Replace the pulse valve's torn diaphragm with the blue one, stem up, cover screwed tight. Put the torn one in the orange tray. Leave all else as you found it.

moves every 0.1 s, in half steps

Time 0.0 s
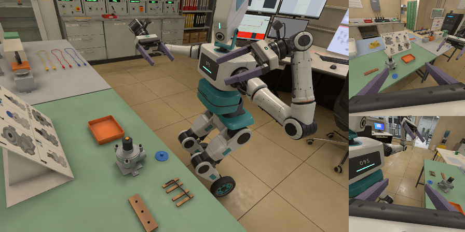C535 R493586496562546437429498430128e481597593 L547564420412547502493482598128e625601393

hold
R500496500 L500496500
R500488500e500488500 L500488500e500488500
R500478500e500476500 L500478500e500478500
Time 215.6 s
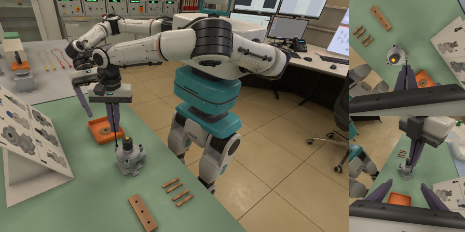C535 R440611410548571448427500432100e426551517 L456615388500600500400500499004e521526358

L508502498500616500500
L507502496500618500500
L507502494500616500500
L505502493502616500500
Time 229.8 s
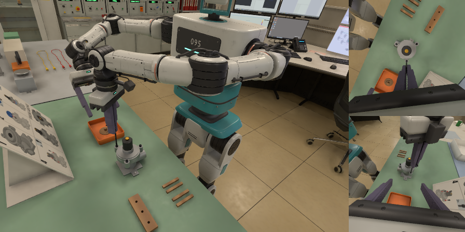C535 R440611410548571448427500432100e426551517 L454615386500600500473500404004e521541354

L500500498500484500500
L500496498500470500500
L500478498500478500500
L500454500500490500500
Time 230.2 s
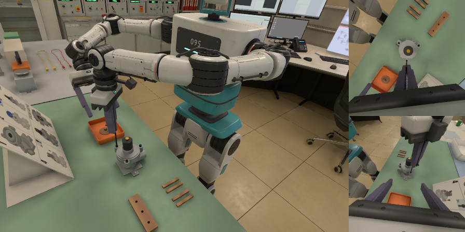C535 R440611410548571448427500432100e426551517 L454614386500600500486500401004e521540354

L502428502500492500500
L508412500504484499500
L523432495512452497500
L539464489520420496500e544482458
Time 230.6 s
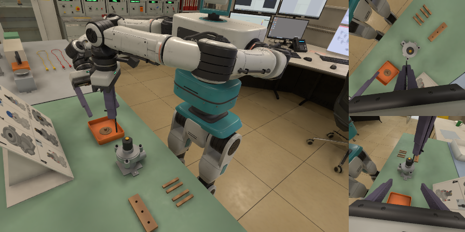C535 R440611410548570448427500432100e426551517 L456598386500600504506504400004e524533351

L544490486523406493500e556496447
R504500499500498502491 L544506488526404488500e554508449
R518502498503484512500 L545512490527404482500
R536502494505466523481 L546512488526404478500
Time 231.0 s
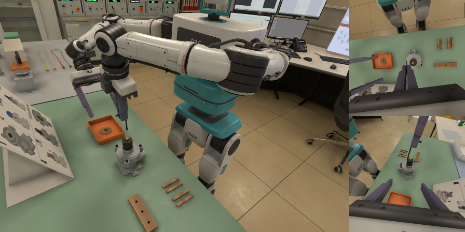C535 R442611410548573451430498428100e426551515 L466598383499597522571517432004e537533340

R559500489505442534500 L546510486525404472500
R575500488507422541500 L546510488524406470500
R575500486506416548500 L544512488525408466500
R572498482505416550481 L544510488526410461500e558508473
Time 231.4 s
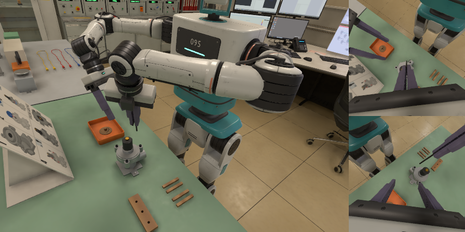C535 R456611407542588479479487403081e422546496 L476600380498592539600503499004e550537332

R567496479501418553500 L544508488525412458500e554504478
R563492478500418553482 L546508488525414454500e555508480
R559486473494420557500 L546510488526418451500e551512482
R560482464488422558500 L540508487524426452500e548506487
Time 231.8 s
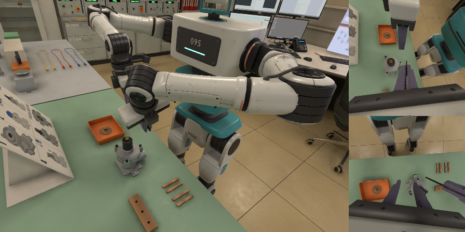C535 R471609402508600495545492411044e426535469 L486602378497583555575465557004e562539328

R560476458485426561500 L533506491520442459500
R564470455481428562491 L523502493514460470500
R569466452476432557500 L512502497507480484500
R569466452472438551490e589442421 L504502499
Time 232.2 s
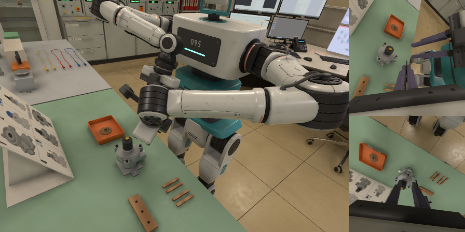C535 R485603392470592474585513449035e442522446 L491603376496577563543444571004e568540326

R555470461478454542500
R538478475486470528500
R520490487493484514500
L498498500500498500500
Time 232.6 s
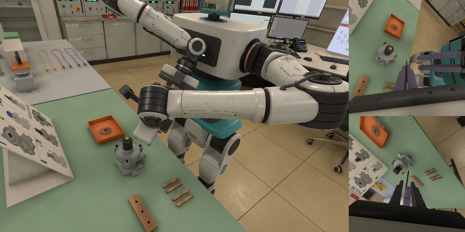C535 R494598386459579455590529469025e455515436 L492603376496578563543444571004e568540326

hold
R500500500 L500500500
R500502498500500500497
R494512493
